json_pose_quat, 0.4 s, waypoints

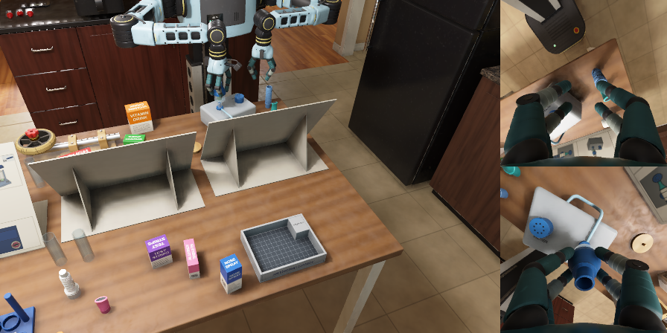R 412 -131 1021, 1 2 -100, 67 -74 -1, 27, tips 19 -20 131, 19 23 131, -19 24 131, -19 -21 131. L 341 78 1011, 0 0 -100, 52 86 0, 34, tips 19 25 131, 19 -25 131, -19 -25 131, -19 25 130. Base. Camera 1576 -543 1731, -68 32 -66, 40 91 3
{"right": {"position": [0.412, -0.131, 1.021], "rotation": [0.006, -0.934, -0.358, -0.008], "gripper": 0.027, "thumb": [0.019, -0.020, 0.131], "index": [0.019, 0.023, 0.131], "middle": [-0.019, 0.024, 0.131], "ring": [-0.019, -0.021, 0.131]}, "left": {"position": [0.341, 0.078, 1.011], "rotation": [0.002, 0.268, 0.963, -0.002], "gripper": 0.034, "thumb": [0.019, 0.025, 0.131], "index": [0.019, -0.025, 0.131], "middle": [-0.019, -0.025, 0.131], "ring": [-0.019, 0.025, 0.130]}, "base": [0.000, 0.000, 0.000]}

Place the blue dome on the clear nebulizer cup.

{"right": {"position": [0.412, -0.131, 1.019], "rotation": [0.013, -0.989, 0.144, -0.005], "gripper": 0.012, "thumb": [0.018, -0.012, 0.128], "index": [0.023, 0.009, 0.127], "middle": [-0.015, 0.009, 0.127], "ring": [-0.015, -0.007, 0.127]}, "left": {"thumb": [0.018, 0.026, 0.131], "index": [0.019, -0.025, 0.130]}}
